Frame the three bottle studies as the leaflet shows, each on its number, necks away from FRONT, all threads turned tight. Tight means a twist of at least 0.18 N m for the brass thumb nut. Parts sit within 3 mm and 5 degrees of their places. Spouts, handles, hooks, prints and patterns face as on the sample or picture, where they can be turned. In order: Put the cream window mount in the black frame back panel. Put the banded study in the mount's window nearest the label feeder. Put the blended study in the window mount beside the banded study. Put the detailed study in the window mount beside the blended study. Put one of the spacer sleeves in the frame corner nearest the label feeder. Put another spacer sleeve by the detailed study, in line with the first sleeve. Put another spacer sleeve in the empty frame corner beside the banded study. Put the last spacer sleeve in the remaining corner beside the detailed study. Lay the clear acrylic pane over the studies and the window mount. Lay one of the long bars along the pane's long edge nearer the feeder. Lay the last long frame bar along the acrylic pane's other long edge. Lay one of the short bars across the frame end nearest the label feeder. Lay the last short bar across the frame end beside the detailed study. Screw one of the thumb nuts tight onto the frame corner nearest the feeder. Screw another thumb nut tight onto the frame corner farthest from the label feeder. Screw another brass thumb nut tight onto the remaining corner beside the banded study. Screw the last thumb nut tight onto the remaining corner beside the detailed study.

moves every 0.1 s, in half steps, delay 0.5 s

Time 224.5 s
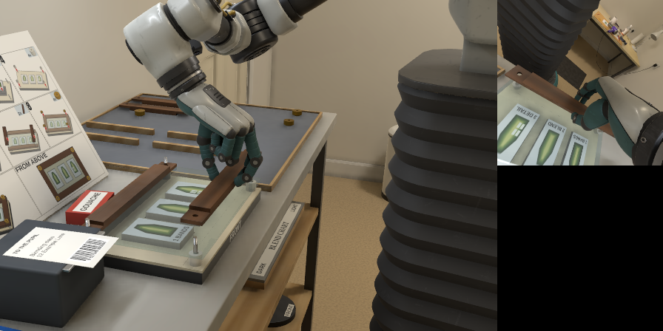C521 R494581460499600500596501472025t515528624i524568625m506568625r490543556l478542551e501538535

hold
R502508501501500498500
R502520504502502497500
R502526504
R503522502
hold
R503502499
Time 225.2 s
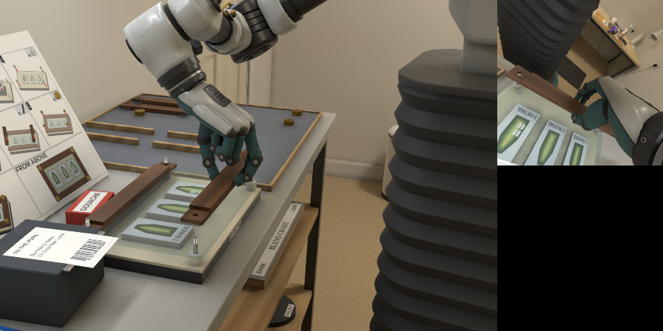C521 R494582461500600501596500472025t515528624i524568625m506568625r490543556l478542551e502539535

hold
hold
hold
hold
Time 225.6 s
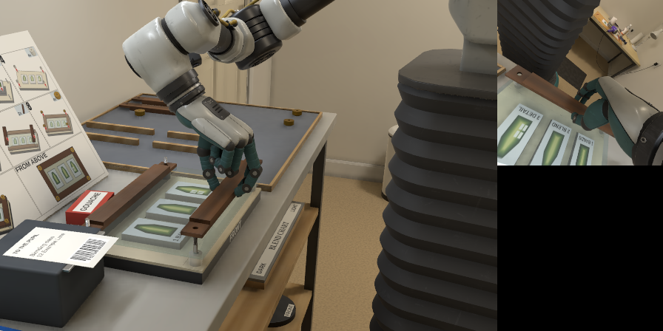C521 R495586461501600501596500471025t515528624i524568625m506568625r490543556l478542551e504542535

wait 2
R500502500
R500508500499498497500
R503512499
R503514499
R503512499
R502512501
hold
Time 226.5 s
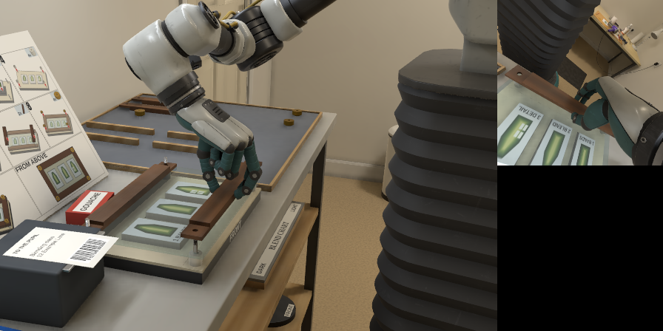C521 R494587461501600501596499472025t515528624i524568625m506568625r490543556l478542551e504542535

hold
hold
hold
hold
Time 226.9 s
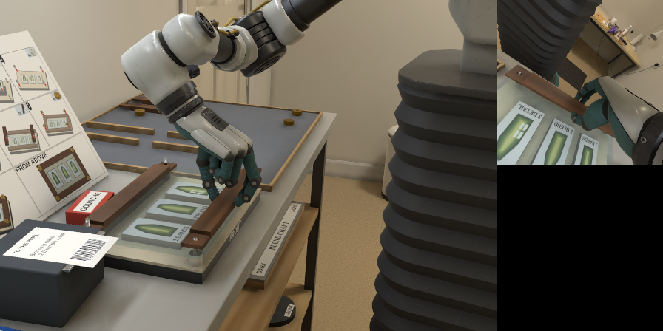C521 R495590461502600501596498472025t515528624i524568625m506568625r490543556l478542551e506545534

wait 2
R504498498499498502500
R505498499
R503496499502502501500
R496496502502506501500t501516496m499493498
R500496500500502500500
R507498500500496500500
R503498499500498500500
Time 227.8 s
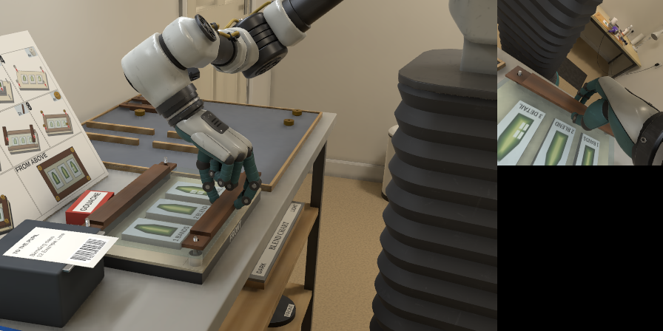C521 R495591461502600500596499473025t515528624i524568625m506568625r490543556l478542551e506545534

R497496501500504500500
R499496497500502500500
R506496497500496500500
R504496498
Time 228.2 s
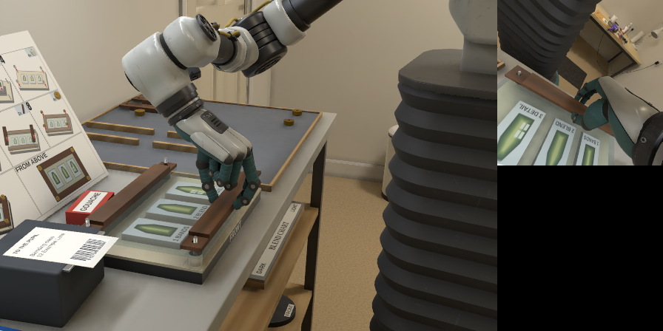C521 R494591461501600501596499472025t515528624i524567625m506568625r490543556l478542551e506545534

R499496502500502500500
hold
R502498501
R504498500499498502500
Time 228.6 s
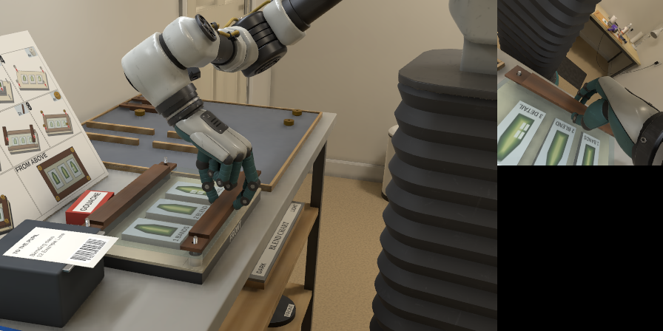C521 R494591461502600501596499472025t515528624i524567625m506568625r490543556l478542551e506545533

hold
R503496499
hold
hold
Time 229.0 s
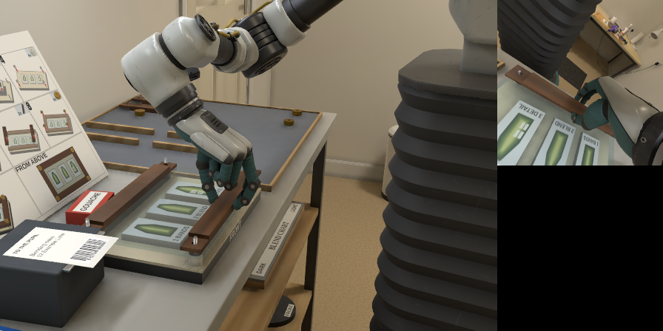C521 R494591461502600501596499471025t515527624i524567625m506568625r490543556l478542551e506545534

hold
hold
R503504499
R503508499
R503508499
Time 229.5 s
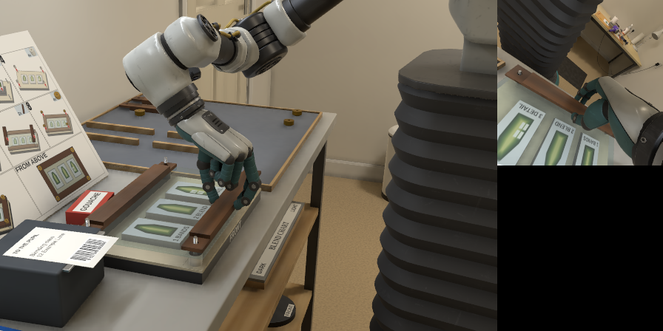C521 R494591461501600501596499472025t515527624i524567625m506568625r490543556l478542551e506545534

hold
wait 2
Rt501508498i500496499m500496499
Rt499500500i500499500m500499500
Rt500498500i500502500m500502500
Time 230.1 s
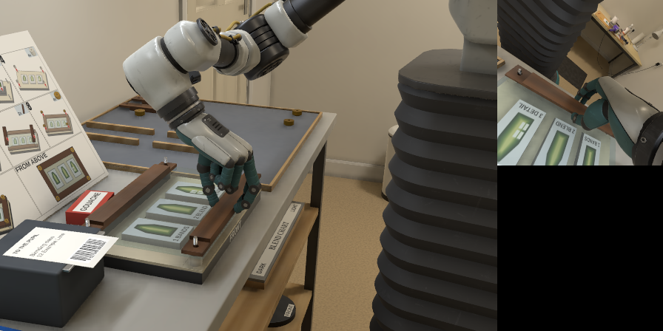C521 R495592461501600501596499472025t515527624i524567625m506568625r490543556l478542551e507546533

Rt500496500i500504500m500504500
Rt500495500i500506500m500506500r500499502l500499501
Ri500504500m500504500r500497503l500499504
Rr500498506l500499503
Rr500499504l501499505
Rl500500503
Rr500500502l500500503
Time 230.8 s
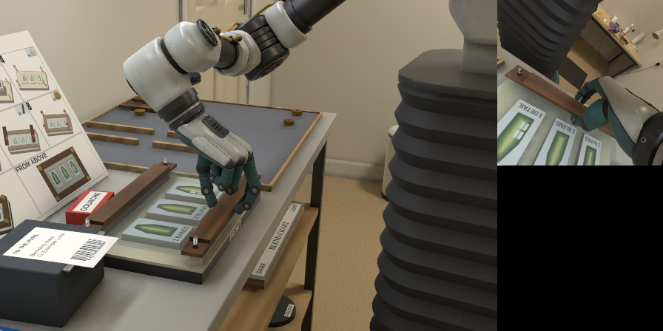C521 R495592461501600501596499472036t515522625i524573625m506573626r490542557l478541552e507546533

R503484499r500500502
R503464499r500500502
R500448500r500500502l501500501
R500448500r500500502
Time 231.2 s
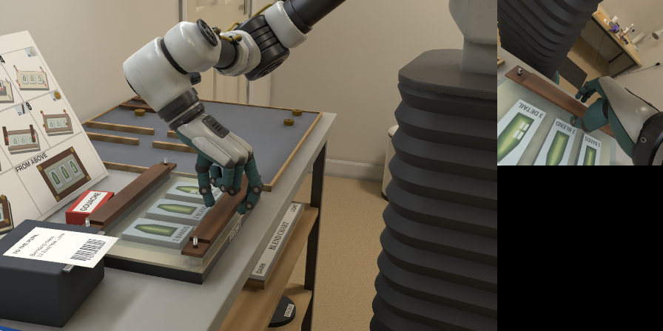C521 R495592461501600501596499472038t515520625i524573625m506574626r490540562l478540557e507546533

R503460499r500500502
R503478499l500499501
hold
hold
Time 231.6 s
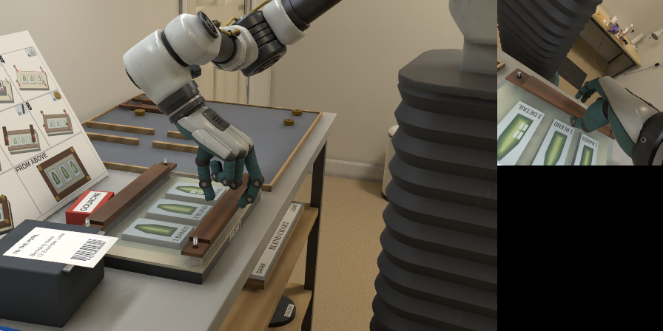C521 R495587461501600501596499472038t515520625i524573625m506574626r490540564l478540558e504542535

hold
B497498496
B491495488
B484490478
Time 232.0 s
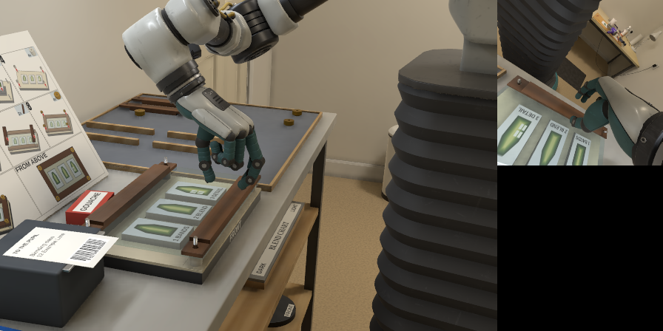C521 R495582461501600501596499472038t515520625i524573625m506574626r490540566l479539559e502539536

R503496506500500500500 B477487469
B472483462
B466481455
B462479450
B459478446
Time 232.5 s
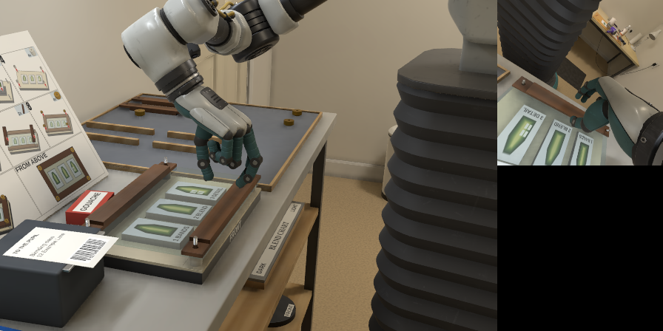C521 R493582470501600501595499468038t515520625i524573625m506574626r490540566l478539560e503538543

B458477443
B457476442
B457476442
B458477444
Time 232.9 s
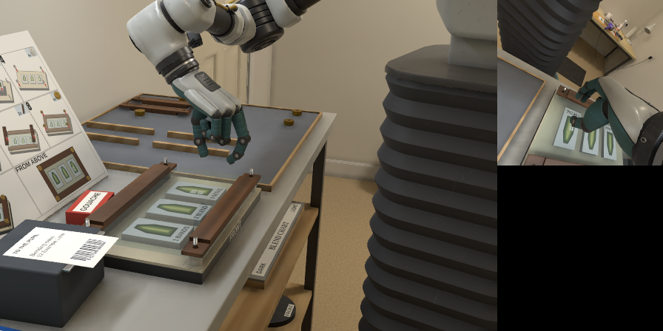C521 R489582502502600501590499456038t515520625i524573625m506574626r490540566l478539560e508539571

B460478447
B464480452
B469483458
B474485465
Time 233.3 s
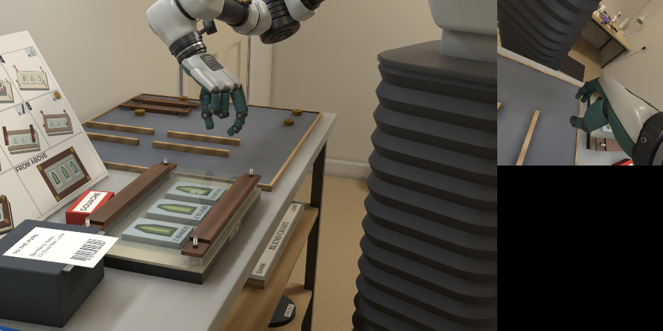C521 R491582537502600500583499444038t515520625i524573625m506574626r490540566l478539560e521539606

B481489474
B487492483
B494496491
hold
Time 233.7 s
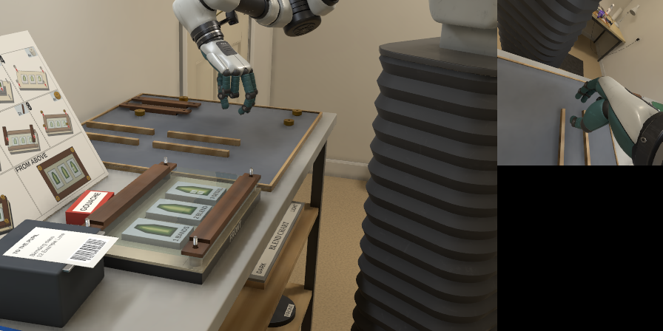C521 R498582571501600500574499433038t515520625i524573625m506574626r490540566l478539560e537539634

hold
hold
hold
hold
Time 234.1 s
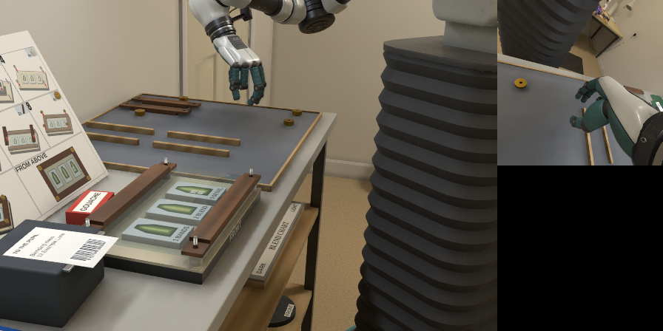C521 R501582584501600500570499429038t515520625i524573625m506574626r490540566l478539560e544539645

R487496513499508502500
R470496527499518502500
R450496542499528502500m501499500
R440498551498534503500
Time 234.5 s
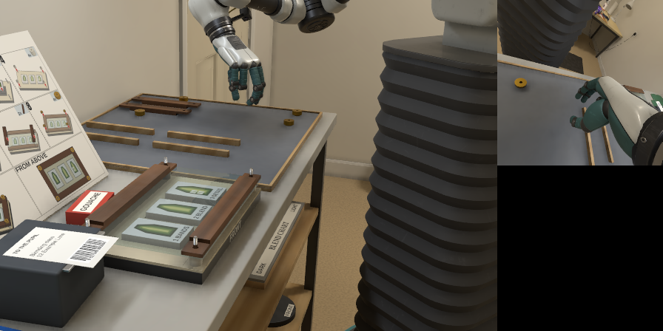C521 R501582583502600500570499429038t515520625i524573625m506574626r490540566l478539560e544539645

R433498555498538503500
R432496557500540504500
R433496555500540504500
R434496556500540504500
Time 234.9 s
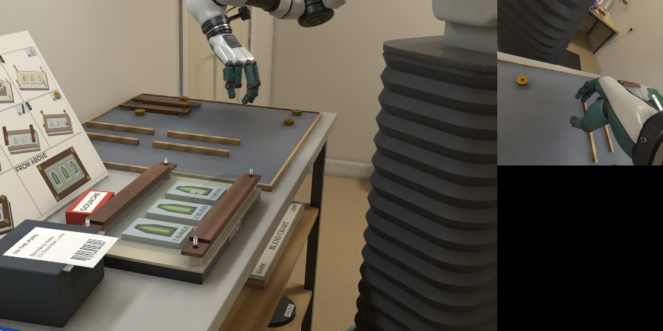C521 R496582588501600500562499422038t515520625i524574625m506574626r490540566l478539560e543534649

R434498556498540503500
R433496558500540504500
R433496555500538504500
R433496555501538505500
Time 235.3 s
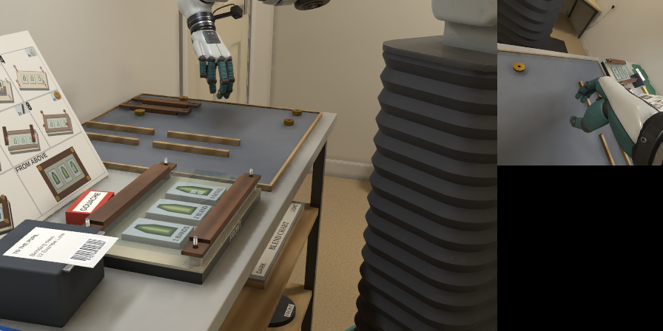C521 R482582599498600499540500408038t515520625i524573625m507573625r490540566l478539560e541524653

R433498555501538505500
R433496555501540505500
R434496554501540505500
R437496551502536504500
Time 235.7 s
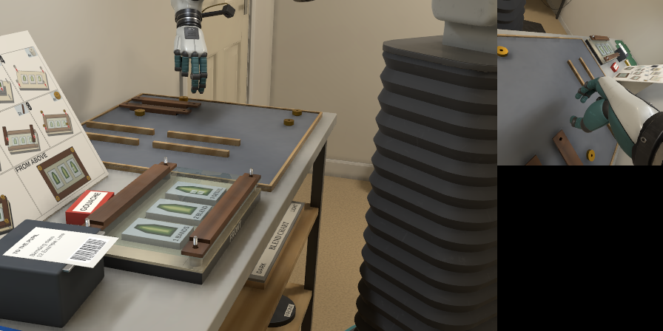C521 R468582611496600499514499401038t515520625i524573625m507573625r490540566l478539560e540522654

R452496542502528504500
R468496527501520503500
R486496512502512501500
hold
